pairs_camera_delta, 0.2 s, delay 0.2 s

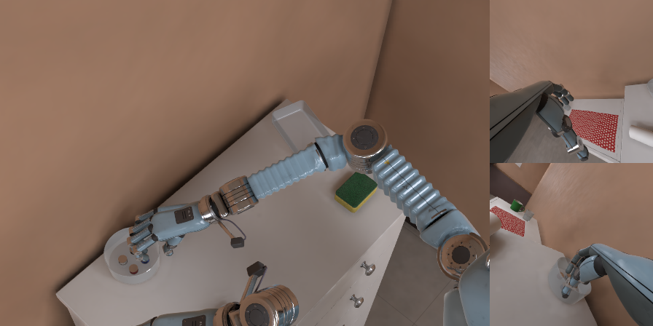R -199 202 1643, -20 60 78, -96 6 -29, 38, tips 16 62 127, 25 116 127, 6 116 127, -11 117 122, -27 120 106. L -127 313 1217, -1 57 82, 100 -2 3, 108, tips 16 -23 126, 25 -155 127, 6 -155 127, -11 -156 122, -28 -156 103. Camera 1526, 2 -57 -82

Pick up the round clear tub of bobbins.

R: position x=-1 y=+14 z=+19 rotation rx=+0.0 ry=-0.1 rz=+0.0 grip=-11 thumb thumb_x=+0 thumb_y=+4 thumb_z=-1 index index_x=+0 index_y=-5 index_z=+0 middle middle_x=+0 middle_y=-5 middle_z=+0 ring ring_x=+0 ring_y=-6 ring_z=+0 little little_x=+0 little_y=-6 little_z=+0 | L: position x=+0 y=+0 z=+0
